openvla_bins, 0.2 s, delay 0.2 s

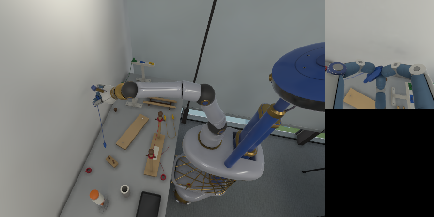R -335 -59 916, -78 8 62, 39 -71 58, 12, tips 0 -19 134, 9 7 131, -9 7 131. Base. Camera 1175, 5 -62 -78

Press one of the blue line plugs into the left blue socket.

128 128 128 128 128 128 0 128 128 128 128 128 128 128 128 128 128 93 128
